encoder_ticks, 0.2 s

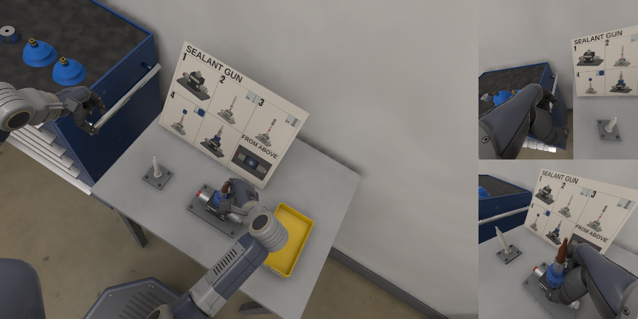R joints -57 24 66 97 17 -84 -19, 475 -36 117, -16 44 -88, 95 31 -1, 36, tips 15 11 125, 15 82 125, 6 43 74, -10 40 65, -21 39 59. L joints 93 51 -78 121 48 -78 46, 435 324 237, 15 -31 -94, -91 -42 0, 28, tips 15 -17 124, 16 -77 125, 6 -43 74, -10 -40 66, -21 -39 59. Torso joints 711. Base. Camera 174 -118 959, 45 11 -88, 50 -85 15
1404,2324,2795,3147,2237,1090,1836,36,15,11,125,15,82,125,6,43,74,-10,40,65,-21,39,59,3110,2625,1163,3426,2594,1166,2566,28,15,-17,124,16,-77,125,6,-43,74,-10,-40,66,-21,-39,59,711,0,0,2048

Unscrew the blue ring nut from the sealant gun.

1177,2234,2888,3234,2126,1253,2155,37,15,11,124,14,82,125,6,43,74,-10,39,65,-21,39,59,3108,2624,1162,3423,2592,1167,2567,28,15,-17,124,16,-77,125,6,-44,74,-10,-40,66,-21,-39,59,711,0,0,2048
